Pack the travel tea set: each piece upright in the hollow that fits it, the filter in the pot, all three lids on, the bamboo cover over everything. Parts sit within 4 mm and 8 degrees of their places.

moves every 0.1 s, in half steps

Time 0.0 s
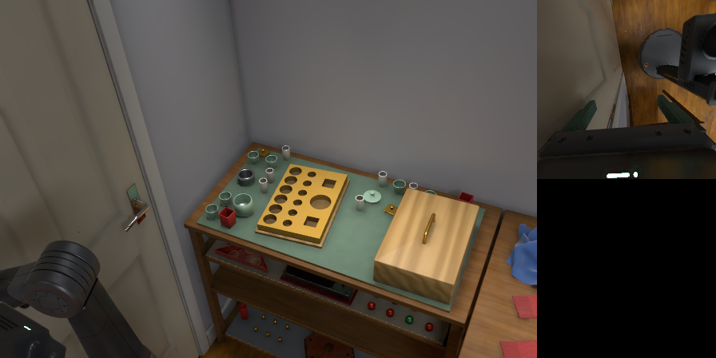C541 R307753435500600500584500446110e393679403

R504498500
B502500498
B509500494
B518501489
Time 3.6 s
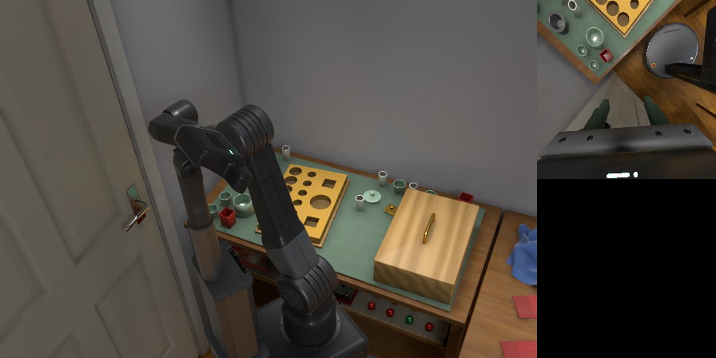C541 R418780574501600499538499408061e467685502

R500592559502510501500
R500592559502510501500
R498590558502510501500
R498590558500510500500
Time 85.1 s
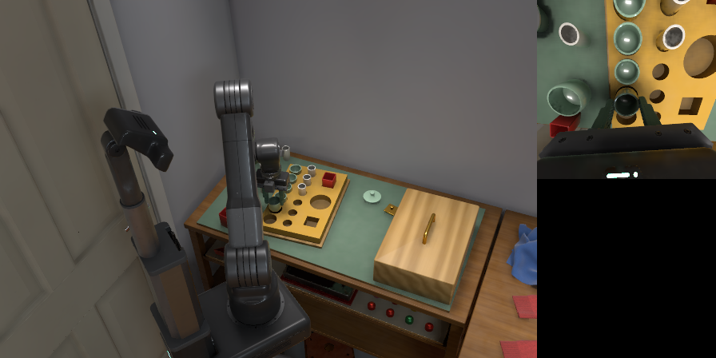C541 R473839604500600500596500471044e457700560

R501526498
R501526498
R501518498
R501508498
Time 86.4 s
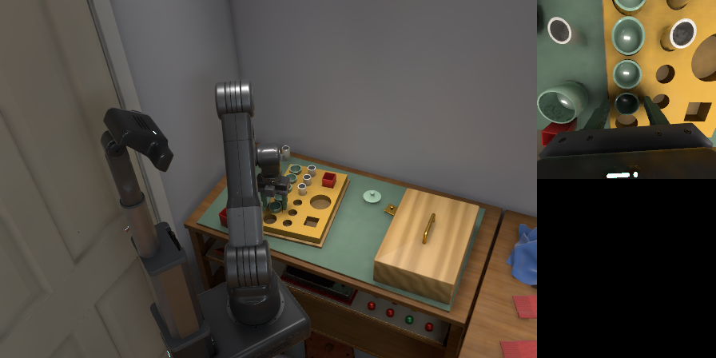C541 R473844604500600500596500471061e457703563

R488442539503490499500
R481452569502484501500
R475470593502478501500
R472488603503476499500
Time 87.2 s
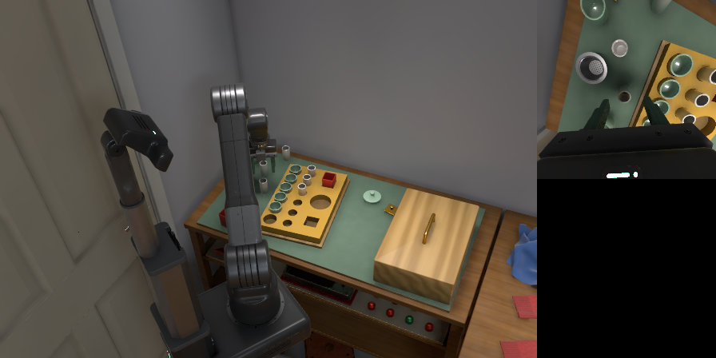C541 R464832639500600502600500499061e452712573

R470498606504474500500
R470500606504474500500
R470502606504476500500
R472508603504476500500
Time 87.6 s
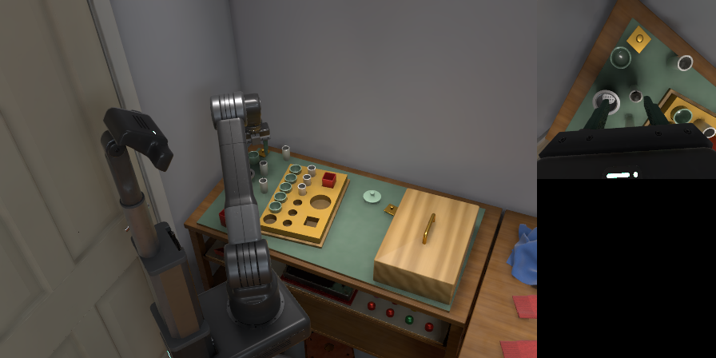C541 R457833666499600504598500520061e449727584

R476524590504478500500
R482540570502484501500
R490540540502490501500
R496530516
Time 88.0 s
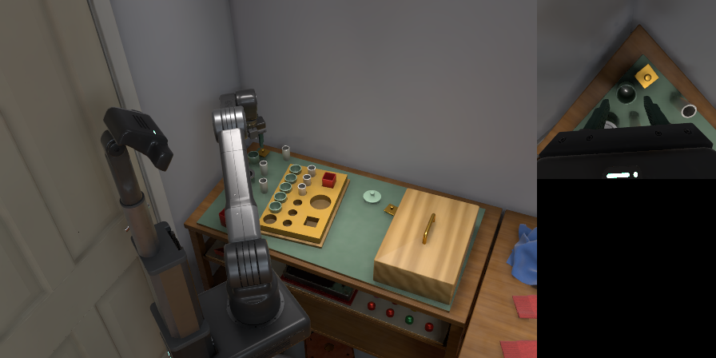C541 R453840682498600505594500533061e447745593

R499516502
R501510498
R501504498
hold
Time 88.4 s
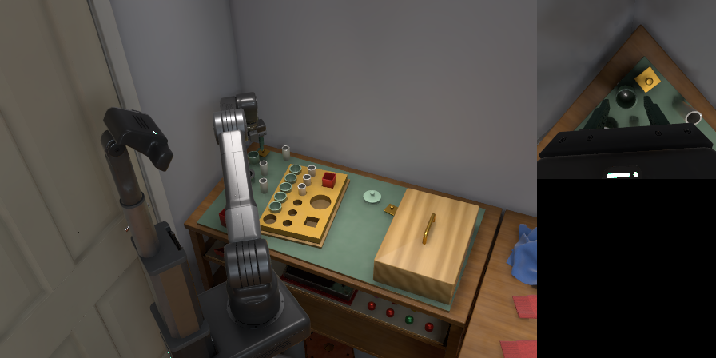C541 R453843682498600505594500533061e447747594

hold
hold
R499512497
R499528497
R499528497
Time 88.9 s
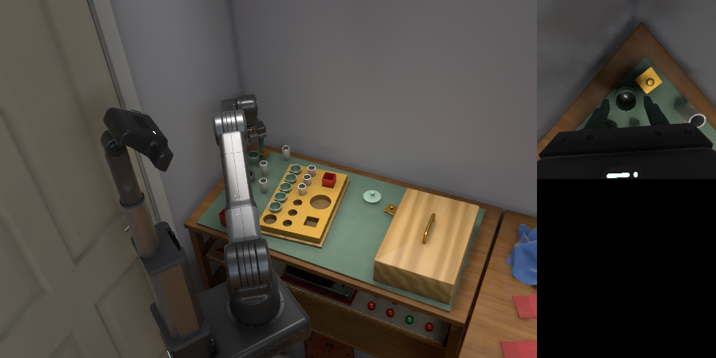C541 R453845682498600506594500533061e447748595

R499518497
hold
hold
hold
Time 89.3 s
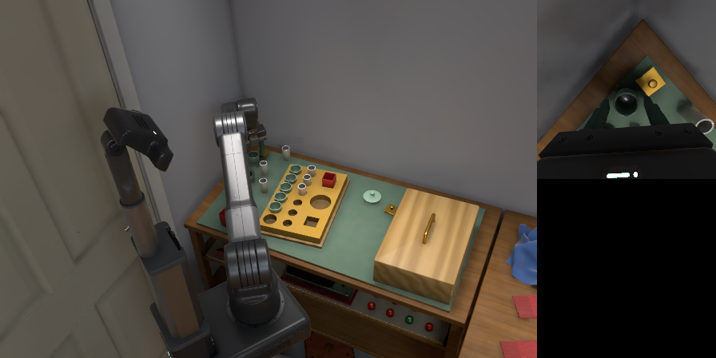C541 R453849682498600506594500533061e447750595

hold
R501498498500500500476
hold
hold
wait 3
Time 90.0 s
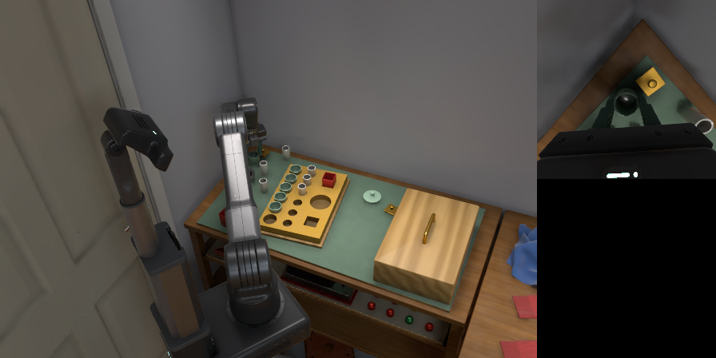C541 R453849682498600506594500533043e447750595

R499494497
R500470496500500500493
R501442489
R505422466500502500500
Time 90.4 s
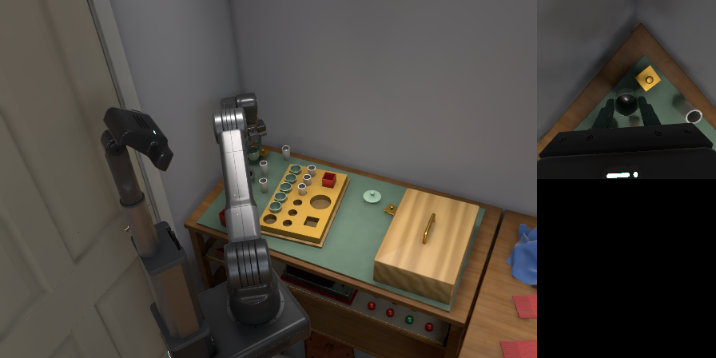C541 R453841681498600506594500533043e447746594

R510420439500504500500
R515436417500506500500
R518460400500506500500
R519478394498506499500
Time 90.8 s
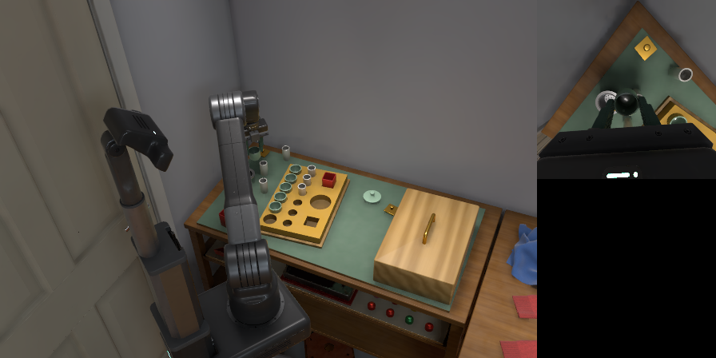C541 R456830665498600506596500529043e449723582

R518488391498508499500
R519496390498508499500
R519498390500506500500
R521498391499506502500
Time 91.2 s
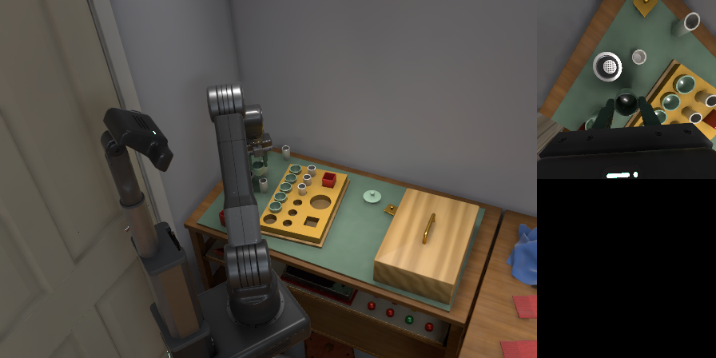C541 R460829642499600506597500524043e451708569

R521498391497508501500
R519498390498508499500
R519500390500508500500
R519500390500508500500
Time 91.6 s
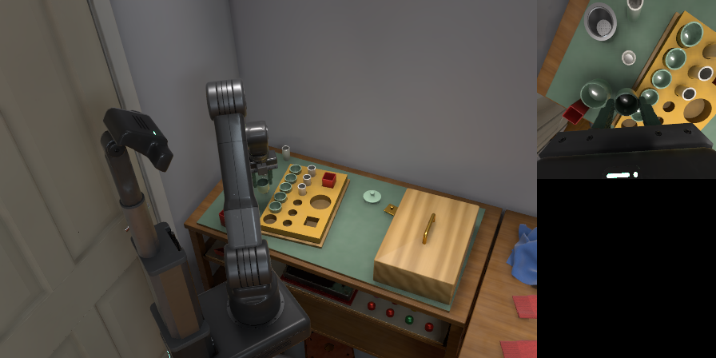C541 R464829615498600506598500518043e453698557

R520502392498506499500
R519508401498506499500
R517512414500506500500
R510512439
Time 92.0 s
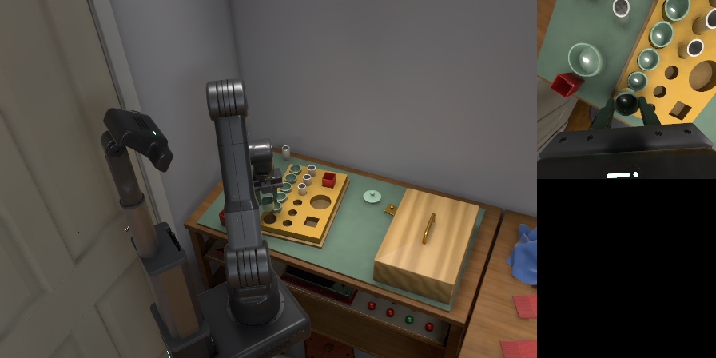C541 R468831595499600506599500513043e455692548

R506512464
R504510484
R501508494500502500500
hold
